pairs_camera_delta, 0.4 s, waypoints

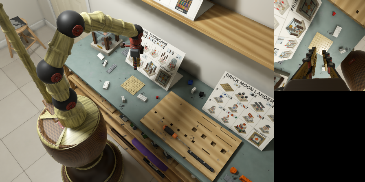R -7 -164 1461, 0 57 82, -15 81 -56, 19. Base. Camera 1298, -1 -59 -81

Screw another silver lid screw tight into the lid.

position x=+69 y=+92 z=-50 rotation rx=-0.7 ry=-16.0 rz=-23.0 grip=-1
